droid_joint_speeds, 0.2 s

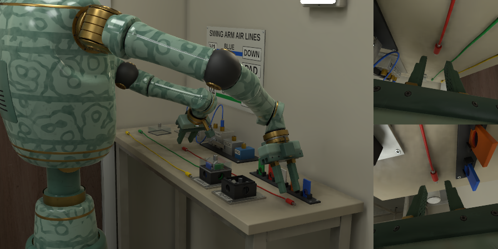R joints 71 53 -99 79 85 -94 -21, 461 -479 45, -3 -47 -88, 100 -7 0, 34. L joints 58 -4 -75 49 79 -139 10, 494 116 44, 4 63 -77, -100 6 0, 34. Torso joints 425. Base. Camera -466 -1481 507, 51 84 -21, 86 -52 1

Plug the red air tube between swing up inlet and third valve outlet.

[-0.18, -0.20, 0.00, -0.36, -0.12, 0.21, -0.09, 0.72, -0.02, -0.20, -0.19, -0.53, -0.42, 0.67, -0.46, 0.72, 0.000, 0.000, 0.000, 0.00]
